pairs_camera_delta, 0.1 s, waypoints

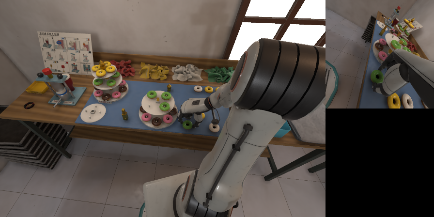R 143 86 829, 0 65 76, -91 -31 26, 31, tips 21 30 177, 21 102 178, 9 62 98, -14 58 87, -30 57 79. Base. Camera 726, 0 -65 -76

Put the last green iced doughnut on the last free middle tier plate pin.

position x=+0 y=-7 z=-7 rotation rx=+0.2 ry=-0.7 rz=-0.1 grip=-14 thumb thumb_x=+1 thumb_y=+4 thumb_z=+0 index index_x=+0 index_y=-3 index_z=-1 middle middle_x=+0 middle_y=+0 middle_z=+0 ring ring_x=+0 ring_y=+0 ring_z=+0 little little_x=+0 little_y=+0 little_z=+0 | base forward=+0 left=+1 turn_left=+0.0
